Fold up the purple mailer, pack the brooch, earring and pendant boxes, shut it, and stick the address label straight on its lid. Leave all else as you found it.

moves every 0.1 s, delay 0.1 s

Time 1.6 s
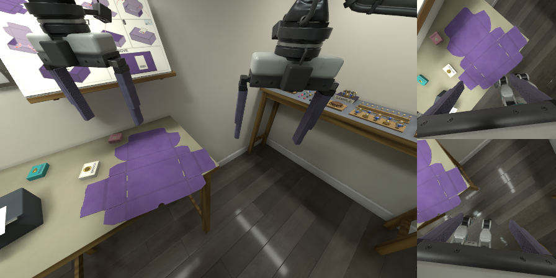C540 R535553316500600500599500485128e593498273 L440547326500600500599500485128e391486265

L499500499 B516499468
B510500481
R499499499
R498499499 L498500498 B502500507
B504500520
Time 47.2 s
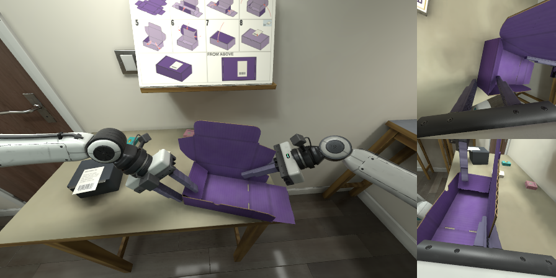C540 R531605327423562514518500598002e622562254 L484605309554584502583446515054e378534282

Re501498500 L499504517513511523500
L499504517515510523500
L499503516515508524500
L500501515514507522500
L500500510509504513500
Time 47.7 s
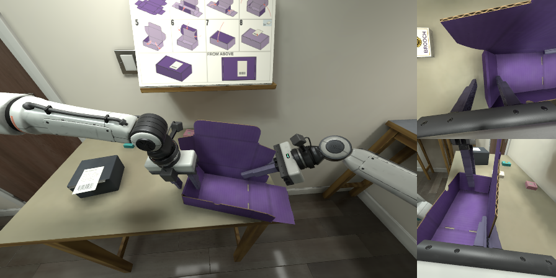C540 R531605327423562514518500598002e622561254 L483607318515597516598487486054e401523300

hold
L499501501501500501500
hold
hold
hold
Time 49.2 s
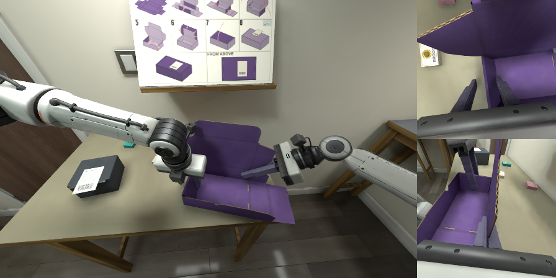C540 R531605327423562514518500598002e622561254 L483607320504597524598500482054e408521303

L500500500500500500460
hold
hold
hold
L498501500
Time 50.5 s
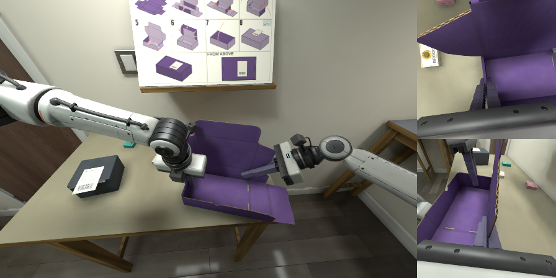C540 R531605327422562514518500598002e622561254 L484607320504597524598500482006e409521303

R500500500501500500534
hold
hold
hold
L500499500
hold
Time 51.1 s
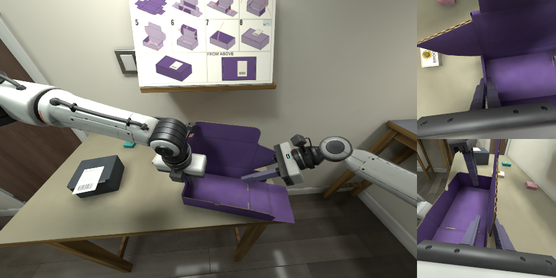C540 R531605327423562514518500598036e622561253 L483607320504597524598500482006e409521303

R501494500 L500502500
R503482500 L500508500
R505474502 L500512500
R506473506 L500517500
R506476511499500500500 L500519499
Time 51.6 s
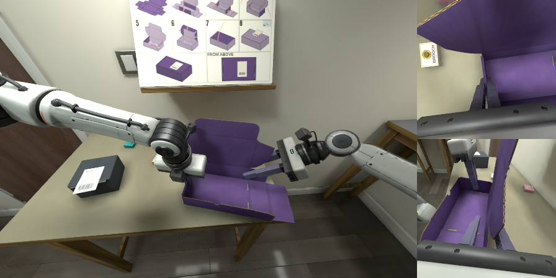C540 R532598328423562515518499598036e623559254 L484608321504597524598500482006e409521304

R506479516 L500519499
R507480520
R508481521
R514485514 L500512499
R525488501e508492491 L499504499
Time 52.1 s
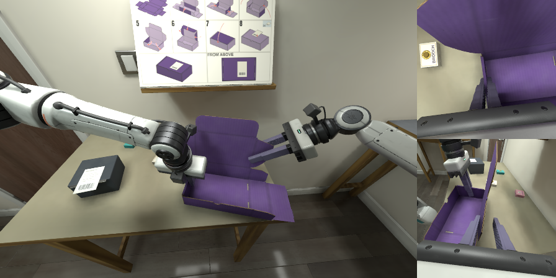C540 R536586335423562514518500598036e621555260 L484609321505596526598500483006e409522305

R533493491498503500500e515490480 L499499498
R535496487493507500500
R533501488486511501500
R529506493479516501500
R526509495476519501500
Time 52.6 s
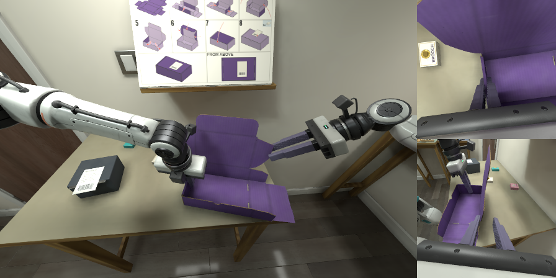C540 R552582332423563515528511595036e627551251 L483609320505597524598500482006e408522304

R524509496475521501500
R517507497481516500500
R508504499491507500500
hold
hold
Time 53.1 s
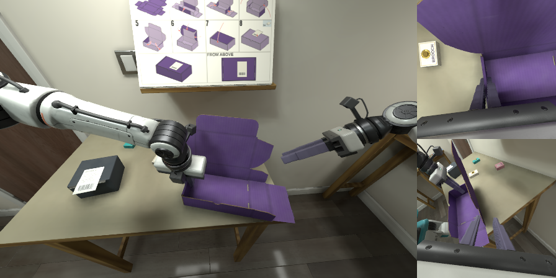C540 R562586330427567514552542574036e629549248 L483609320505597524598500482006e408522304

R499500500500500500500
hold
hold
R498511502492514499464
R497522503485528499500
R497525503482533500500e507495485
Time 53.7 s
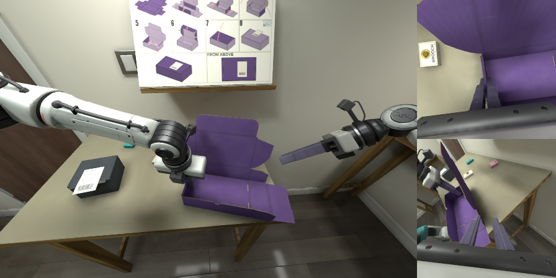C540 R562589330430569518563548561036e629549247 L483609320505597524598500482006e408522304

R496525503482533500500
R494526503482533500500
R491526502482532500500
R483524500486525500500
R475520497491516500500
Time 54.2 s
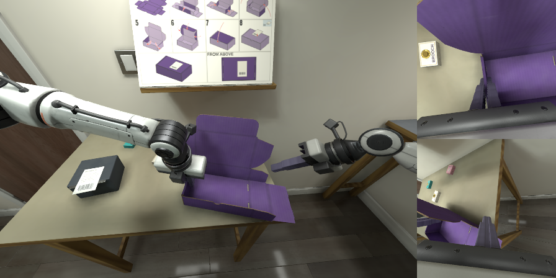C540 R558603332446578532582558498000e631548244 L483608320505597524598500482006e408522304

R477514488496509500500
R483508478500504500500
R484504473502502500500 L500500500
R481502472503502500500
R476501477504503499500
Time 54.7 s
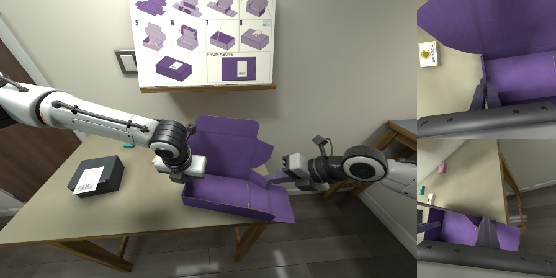C540 R547609322450579537581557486000e631549243 L483608320505597524598500482006e408522304

R471501482505503499500e497503506
R466500490505503500500
R466499500504503500500
R472500514503503500500
R480500525
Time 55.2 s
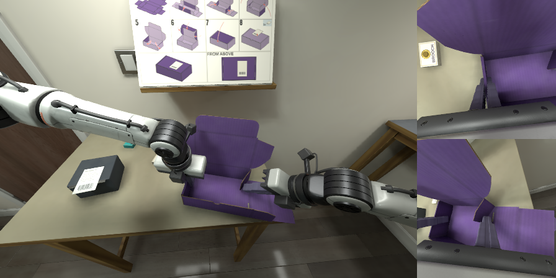C540 R530609317454576546581557486000e628552248 L483608320504597524598500482006e408521304

R490500519
R498496506
R505480496497498500500
R510463489493495501500
R512461475491493502500 L500500500
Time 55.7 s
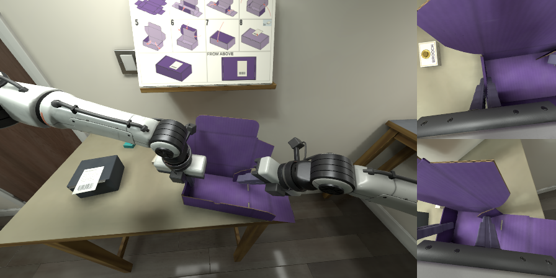C540 R528603321453577544581557486000e624553255 L484608320505597524598500482006e408521304

R514468462489492502500
R516479452489491502500
R516488446489492502500e516486464
R516497445489492502500 Le501497500
R514506450489493502500
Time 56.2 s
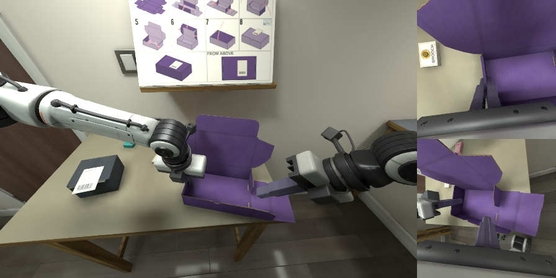C540 R536590298446581521581557486000e632542242 L484608320505597524598500482006e408521304

R510523465492495501500
R506536483496497500500
R508535501
R511528514
R506516526
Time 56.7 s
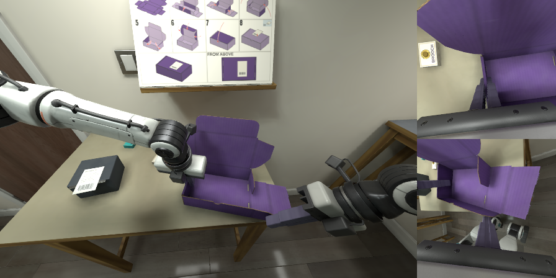C540 R541604288444582510581557486000e635544230 L484608320505597524598500482006e409521304

R498506533
R488502534500500500500
R479502530
R472504523
R468506513
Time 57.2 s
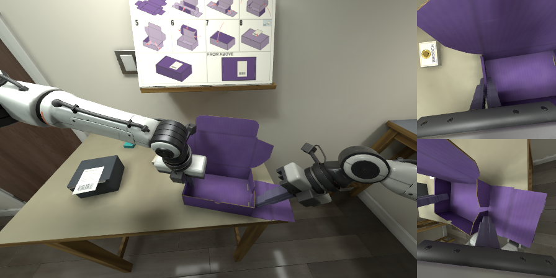C540 R535608304443582509581557486000e630549245 L484608320504597524598500483006e409521304

R469506497
R473506484
R484504486
R495498495500500500500
R504484501499500497500e500487505
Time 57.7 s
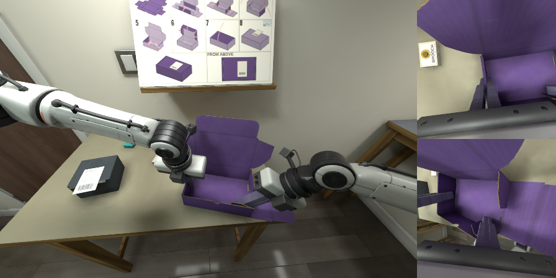C540 R523610301444582510581557486000e624552255 L484608320505597524598500482006e409521304

R509469503499500494500
R511462503499500492500
R510464503498500492500
R506478502
hold
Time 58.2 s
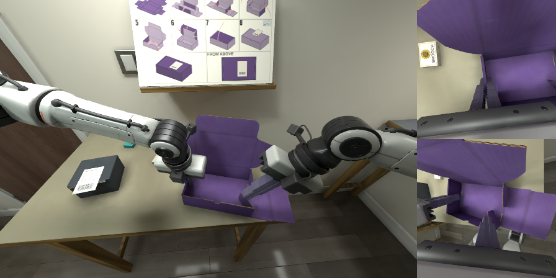C540 R527594303453588508587547485000e623543259 L484608320505597524598500482006e409521304

R501500500
hold
hold
hold
hold
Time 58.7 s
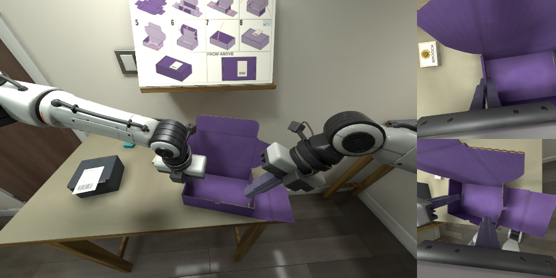C540 R527593303453588508587547485000e623542259 L484608320505597524598500482006e409521304

hold
R527496503499500491540 L499500500499500498500
R555491505497500482540 L499500500499500496500
R566491505496500478540e505479493 L499500500499500496500e493502496
R567496502496500478540e503482493 L500500500499500496500e490503496
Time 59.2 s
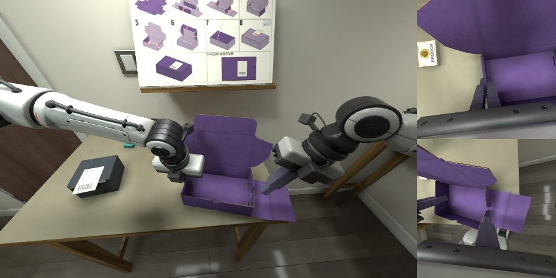C540 R543591304469595506593532484000e624539258 L483608320508597523598496482006e406522303

R568505499496500477540e503489492 L500500500499500495500e489504495
R564514496496500477526 L499500500499500495500
R552523495496500481500
R538530496497500486500
R521534497499500492500
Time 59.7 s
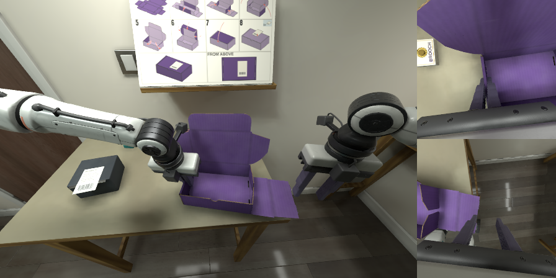C540 R574598303505600499598494483053e627534254 L483608320514597522598490482006e401523300

R506532499
R494519501500500501500
R487503502501500504500
R483486503502500509500
R481476503503500514500
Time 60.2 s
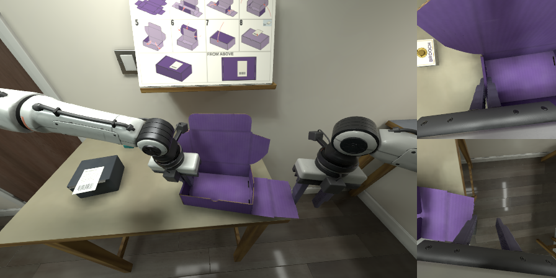C540 R575607303506600499598494483052e627539254 L483608321514597522598490482006e401523300

R479482504504500519500 L503500499500500501500
R481494503504500522500e512502474 L503500500500500502500
R482500503504500523500 L503500500500500503500
R480501503504500523500 L502500500501500503500
R478501504504500523500 L502500500501500503500
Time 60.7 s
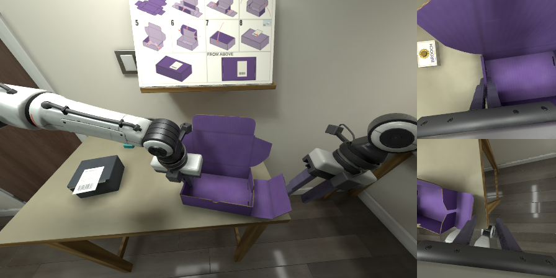C540 R564602305469595506593531483053e631539244 L483608321509597523598496482006e405522302

R477500505504500524500 L502500500500500504500
R477499504504499525500
R477500504505500526500
R477505504505500526500
R479508504505500523500
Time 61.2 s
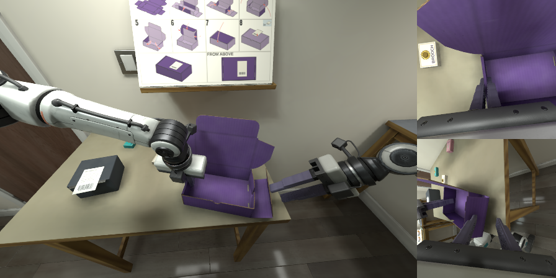C540 R552602307429570512569572488053e634545233 L484608320505597524598500482006e409521304

R479502504 L500500500
R477493504500500501500
R475489504499500493500
R476490504498500490500e495489524
R478491504498500489500e493489527
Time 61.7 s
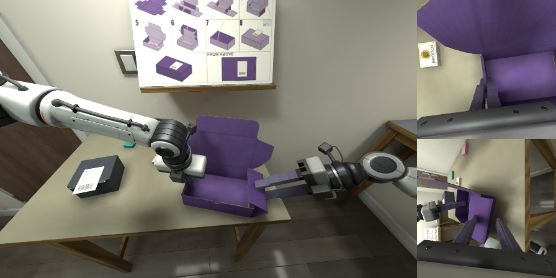C540 R539600309423563514562578489053e633549236 L484608320505597524598500482006e409521304

R481493504498500488500
R484496503499502487500
R488498503501503487500
R494506501502503493500
R499513501502502499500
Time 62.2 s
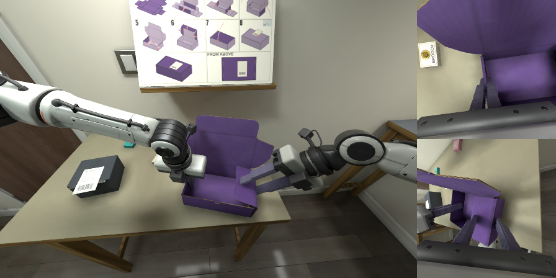C540 R531598311440578515577562487054e628544251 L484608320505597524598500482006e409521304

R503517500502501501500
R503515500502501499500
R503513499501502493500
R504511499500502487500
R503508500500502483500
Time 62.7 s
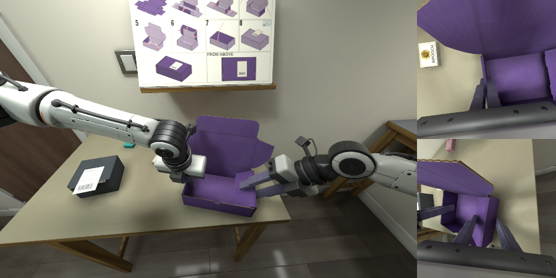C540 R532605311445581520580558486054e628545251 L484608321505597524598500482006e409521304

R503503501500502481500e484486529
R503501501501502481500
R503500500501501481500
R502501500501501481500
R502501501501501481500
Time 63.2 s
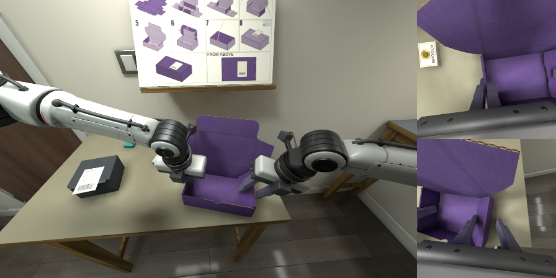C540 R533607311477595522595527484053e619539265 L484609320505597524598500482006e409521304

R502502501501501481500e469484530
R502502500501501482500
R501501500501500489500
R501500500500500496500
hold
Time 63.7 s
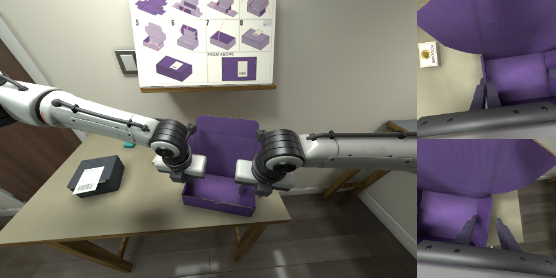C540 R534607311504597524598500482054e605532279 L484608320505597524598500482006e409521303

hold
R499500499500500500460
R499501499500500500460
R500501499500500500460
hold
R500500500500500500460
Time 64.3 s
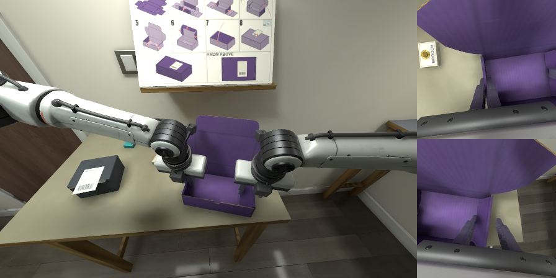C540 R534608311505597524598500482043e604532279 L484608320505597524598500482006e409521304

R502500500500500500477
hold
L500500500500500500500
L500500500
hold
R500501500
R500506500
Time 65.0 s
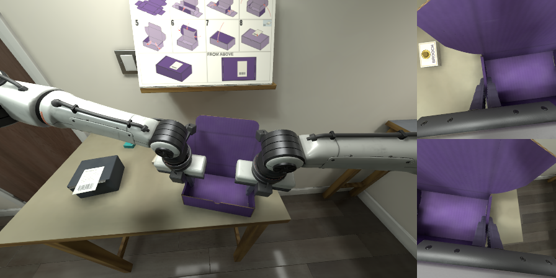C540 R534607311504597524598500482006e604532279 L483608320504597524598500482006e409521304

R500511500
R500516500499500500500
R500520500
R500521500
hold
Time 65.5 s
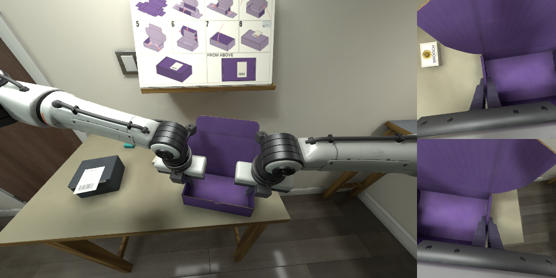C540 R534609312504596526598500482007e604534280 L483609321504597526598500482006e409521304

hold
R500514499
R500506500
R500499500
R500498500
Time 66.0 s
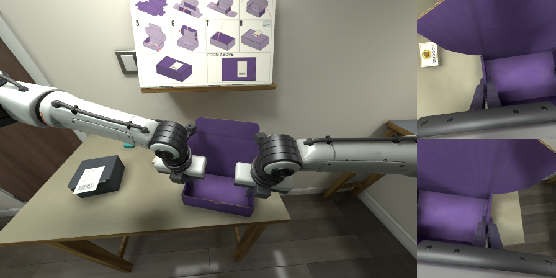C540 R534609312505597525598500482006e604534279 L483608321504597525598500482006e409521304

R500498500
hold
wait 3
R500500500500500500540
R500500500500500500540
R500500500500500500540
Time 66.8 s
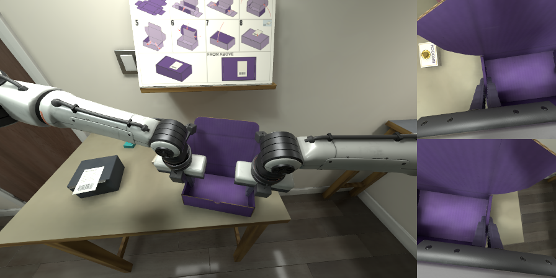C540 R534609311504597524598500482006e604533279 L483608320504597524598500482006e409521303

R500500500500500500540
R500500500500500500540
R500500500500500500524
hold
hold
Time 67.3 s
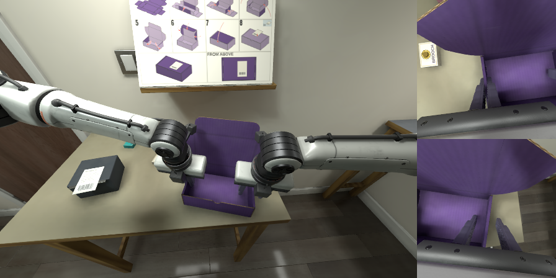C540 R534609311504597524598500482053e604533279 L483608320504597524598500482006e409521304

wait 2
R500478499501492502500
R502455497501485506500e522480480
R506448496496491515500e535484467
R509451496490500524500
R512457497484510530500
